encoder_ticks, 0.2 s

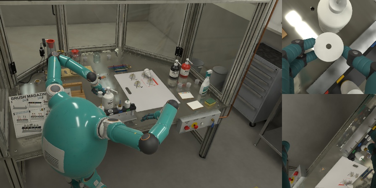R joints 73 132 -58 121 143 -83 -90, 243 -380 344, 4 41 -91, -20 90 39, 126, tips 0 -75 146, 12 74 147, -12 74 147. L joints 101 75 -90 136 -110 74 11, 416 206 208, 45 6 -89, 23 -97 6, 36, tips 0 27 144, 12 -27 146, -12 -26 146. Torso joints 487. Base. Camera -732 -820 1334, 71 40 -58, 56 -82 11
2884,3545,1388,3426,3678,1103,1028,126,0,-75,146,12,74,147,-12,74,147,3202,2902,1025,3590,794,2895,2175,36,0,27,144,12,-27,146,-12,-26,146,487,0,0,2048

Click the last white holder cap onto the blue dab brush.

2886,3549,1387,3426,3680,1102,1025,126,0,-75,146,12,74,147,-12,74,147,3245,2789,1042,3616,761,2980,2290,22,0,-4,132,12,-1,137,-12,-1,138,487,0,0,2048
